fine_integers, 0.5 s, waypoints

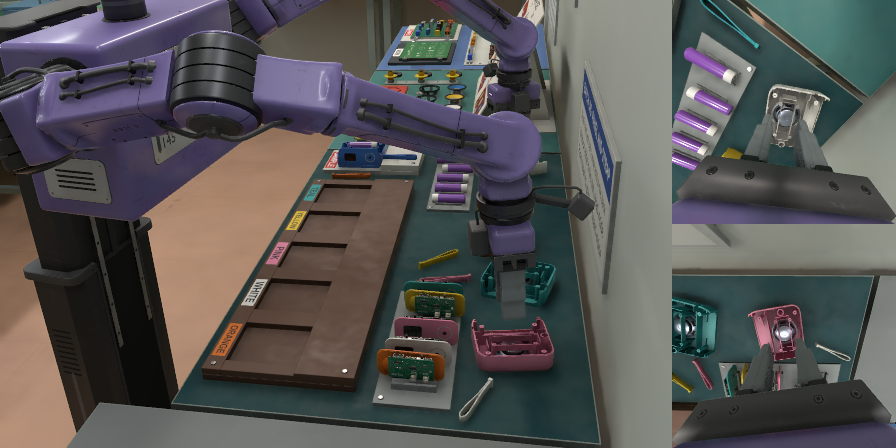R 625 -80 89, 7 2 -100, 34 -94 0, 32. L 518 570 60, 0 0 -100, 85 53 0, 33. Base. Camera 746 -913 618, -35 82 -44, 93 36 -6
62495,-8046,8926,-30791,-5468,-1167,3202,51837,56996,6007,-15287,-27440,-37,3255,0,0,0

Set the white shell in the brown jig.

62717,-8002,6099,-30851,-5360,-1254,3202,51834,57003,6008,-15165,-27572,70,3255,-24,0,-9
